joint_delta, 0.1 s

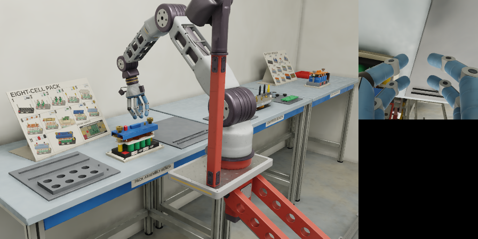R joints 6 43 86 -6 66 71, 828 -86 969, -26 -6 -96, 26 -96 -1, 25, tips 19 -21 146, 18 21 146, -18 21 147, -18 -21 147. Torso joints 450. Base. Camera -374 989 1430, 64 -72 -29, -74 -67 1

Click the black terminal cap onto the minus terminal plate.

R546567391525557568501t500500500i500500500m500500500r500500500 B500500500
